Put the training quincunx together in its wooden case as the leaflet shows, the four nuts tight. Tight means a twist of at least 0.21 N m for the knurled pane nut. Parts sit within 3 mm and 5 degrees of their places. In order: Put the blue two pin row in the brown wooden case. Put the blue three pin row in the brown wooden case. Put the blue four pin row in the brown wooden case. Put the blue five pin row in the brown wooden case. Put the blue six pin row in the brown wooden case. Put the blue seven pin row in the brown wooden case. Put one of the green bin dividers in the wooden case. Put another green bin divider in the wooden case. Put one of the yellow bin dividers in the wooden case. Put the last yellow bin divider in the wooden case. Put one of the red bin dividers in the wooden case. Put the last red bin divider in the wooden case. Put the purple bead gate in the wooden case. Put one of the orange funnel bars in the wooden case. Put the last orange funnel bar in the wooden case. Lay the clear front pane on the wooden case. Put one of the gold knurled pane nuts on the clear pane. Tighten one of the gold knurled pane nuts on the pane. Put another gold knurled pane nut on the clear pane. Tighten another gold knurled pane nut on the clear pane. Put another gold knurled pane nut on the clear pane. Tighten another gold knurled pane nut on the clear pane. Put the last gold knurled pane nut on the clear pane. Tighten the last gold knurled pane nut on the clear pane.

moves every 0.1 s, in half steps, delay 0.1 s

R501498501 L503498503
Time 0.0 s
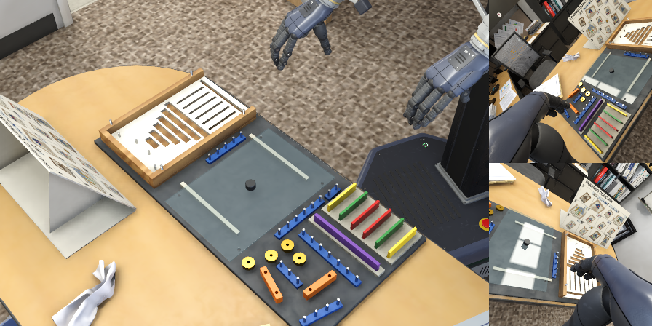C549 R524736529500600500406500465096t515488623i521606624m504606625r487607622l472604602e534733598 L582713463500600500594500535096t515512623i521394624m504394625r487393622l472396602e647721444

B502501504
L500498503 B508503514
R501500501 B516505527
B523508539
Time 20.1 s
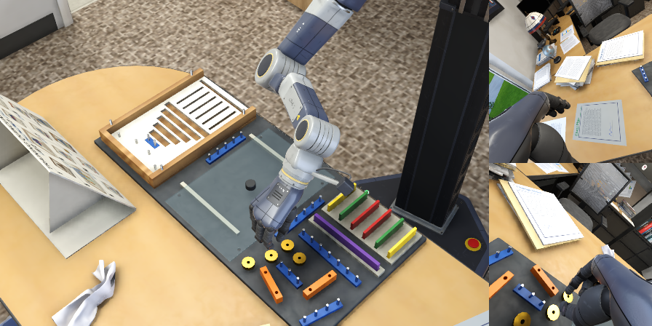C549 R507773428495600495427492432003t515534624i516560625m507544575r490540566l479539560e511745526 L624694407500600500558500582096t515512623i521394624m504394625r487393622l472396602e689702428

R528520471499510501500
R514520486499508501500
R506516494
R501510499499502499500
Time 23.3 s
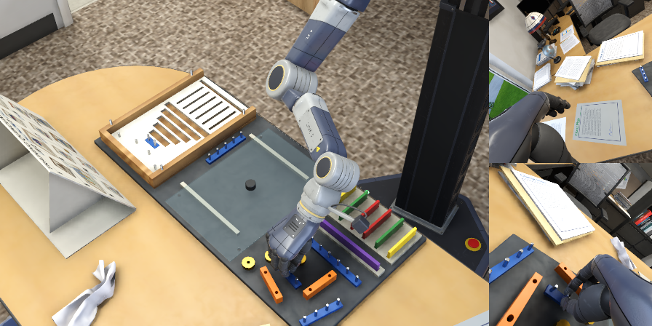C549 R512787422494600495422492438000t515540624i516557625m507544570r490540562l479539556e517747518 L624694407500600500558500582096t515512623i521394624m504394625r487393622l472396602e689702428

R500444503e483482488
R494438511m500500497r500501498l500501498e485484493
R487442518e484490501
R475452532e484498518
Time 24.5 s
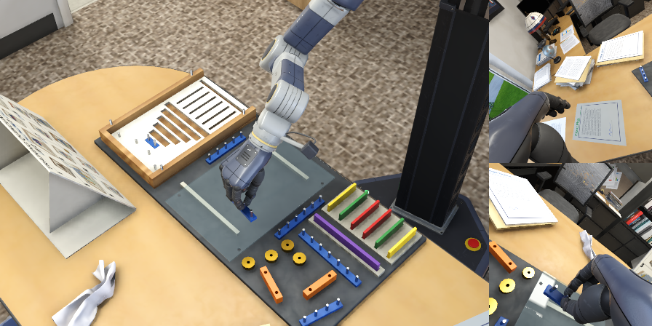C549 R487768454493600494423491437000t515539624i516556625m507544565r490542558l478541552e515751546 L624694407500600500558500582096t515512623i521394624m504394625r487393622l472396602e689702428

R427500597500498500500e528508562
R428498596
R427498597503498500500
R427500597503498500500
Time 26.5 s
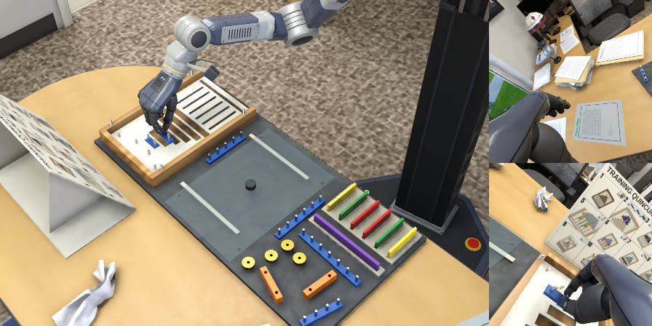C549 R441774513494600494427492433000t515539624i516556625m507544565r490542558l478541552e524749575 L624694407500600500558500582096t515512623i521394624m504394625r487393622l472396602e689702428

hold
R503498500
hold
R503498500
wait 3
R500500503498500504500
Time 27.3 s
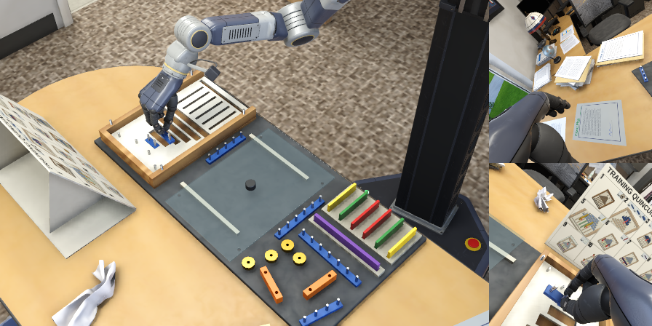C549 R441774513494600494427492433000t515539624i516556625m507544565r490542558l478541552e524749575 L624694407500600500558500582096t515512623i521394624m504394625r487393622l472396602e689702428

R500500506498500507500
R498500510498498510500
R498500513497498517500
R497502517497498523500e547530477
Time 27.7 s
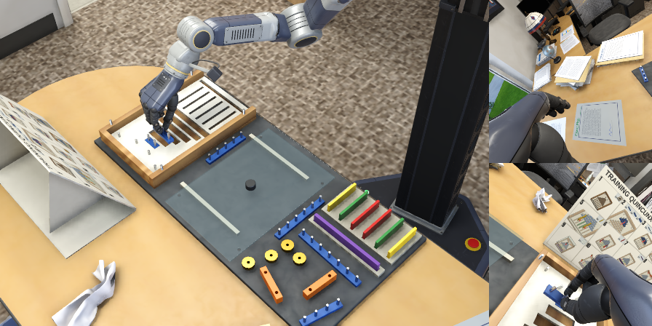C549 R440774514489599493428487432000t515539624i516556625m507544565r490542558l478541552e526750575 L624694407500600500558500582096t515512623i521394624m504394625r487393622l472396602e689702428

R497502520495498527500e558536462
R497504520495498527500e559534458
R498504518495496527500e552528456
R498506513497496523500e543520461
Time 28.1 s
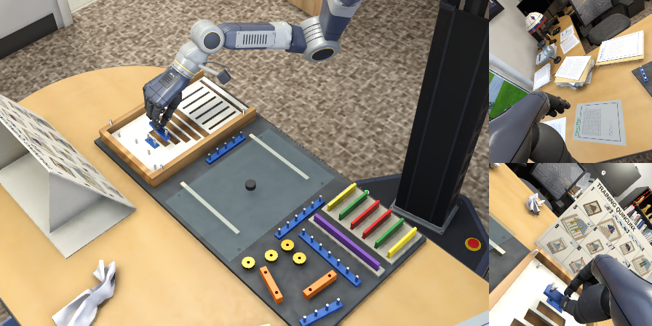C549 R439775518471595490432472432000t515539624i516556625m507544565r490542558l478541552e538757568 L624694407500600500558500582096t515512623i521394624m504394625r487393622l472396602e689702428

R497508511498500518500e533512468
R497520511e522510474
R498528510500500503500e512508478
R498526507e507504485
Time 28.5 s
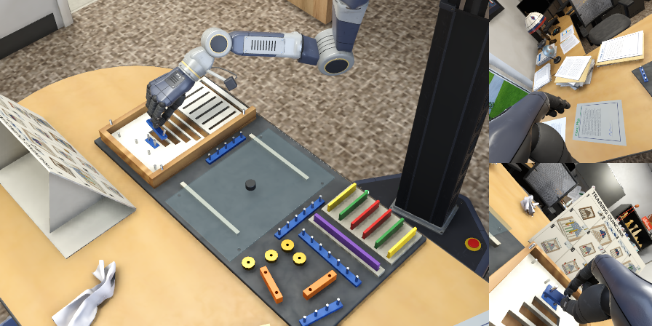C549 R438776520459590488438462432000t515539624i516556625m507544565r490542558l478541552e546761560 L624694407500600500558500582096t515512623i521394624m504394625r487393622l472396602e689703428

R498520504e505502487
R501512501e502502490
R503508500e503502492
R501504501e502502493
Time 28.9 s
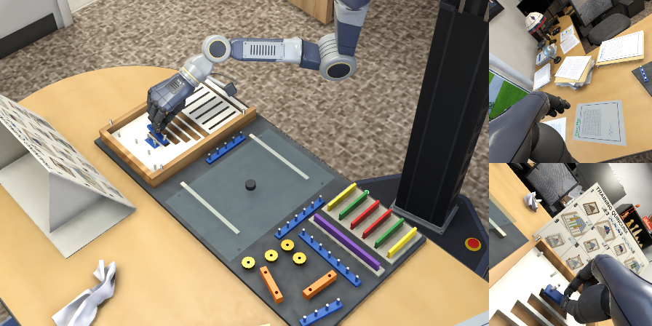C549 R437782521458590488438462432000t515539624i516556625m507544565r490542558l478541552e547761557 L624694407500600500558500582096t515512623i521394624m504394625r487393622l472396602e689703428

R501502504e502502493
R503502503500496500500e500500494
R503502503500492500500e496500498
R503500503503492497500e489498503
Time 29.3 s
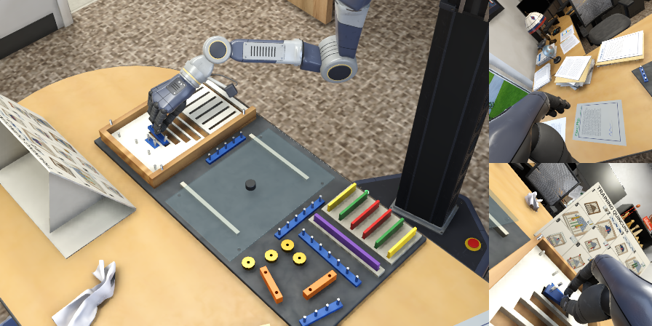C549 R437783521458590487439462431000t515539624i516556625m507544565r490542558l478541552e547762556 L624694407500600500558500582096t515512623i521394624m504394625r487393622l472396602e689702428

R501500501506492492500
R499498499510494488500e469494511
R497498494516496485500
R496498493519498482500
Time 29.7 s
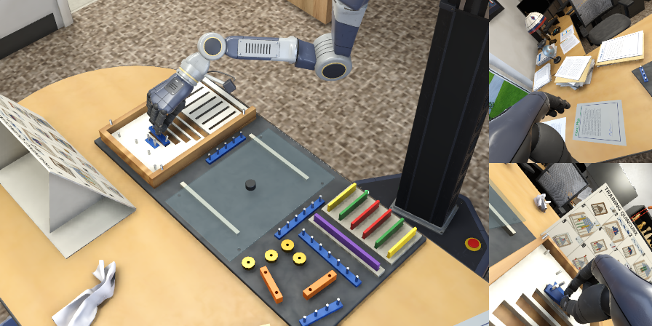C549 R438783521464593489441469426000t515539624i516556625m507544565r490542558l478541552e543761557 L624694407500600500558500582096t515512623i521394624m504394625r487393622l472396602e689703428

R494498494520498481500
R494498494517500481500
R496500496515502481500
R497504497508502482500
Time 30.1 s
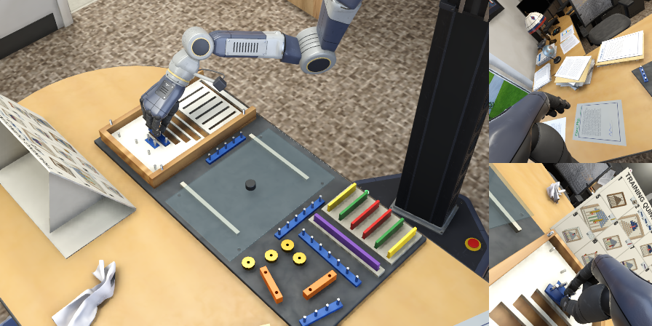C549 R437783520478598503439488422000t515539624i516556625m507544565r490542558l478541552e533758561 L624694407500600500558500582096t515512623i521394624m504394625r487393622l472396602e689703428

R497506500500500483500
R497506503493500484500
R496508504489502486500
R496508504489502488500
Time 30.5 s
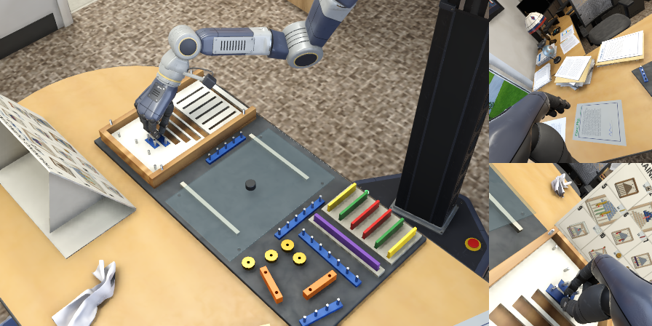C549 R436785520491600504437498422000t515539624i516556625m507544565r490542558l478541552e525754562 L624694407500600500558500582096t515512623i521394624m504394625r487393622l472396602e689703428

R498506504489502491500
R500502503493502496500
hold
hold
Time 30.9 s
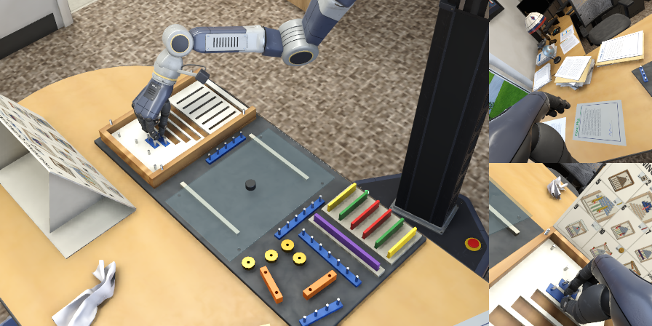C549 R436786520498600497436497423000t515539624i516556625m507544565r490542558l478541552e523753563 L624694407500600500558500582096t515512623i521394624m504394625r487393622l472396602e689703428

Rt501503499i501497499
Rt501500500i500499500
R501498501t500499500i500502500
R501496501t500498500i500503500
Rt500498500i500503500
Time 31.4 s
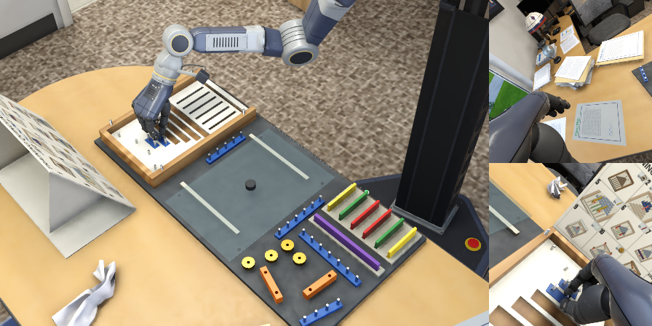C549 R436786520498600497436497423000t515538625i516556626m507544565r490542558l478541552e523753563 L624694407500600500558500582096t515512623i521394624m504394625r487393622l472396602e689703428

R501494501t500498500
R501486501t500498500i499501500m500500502r500500502l500500502
R501476501t500498500i499501500m500501504r500499504l500500503
R503458497t500498500m500500504l501498505
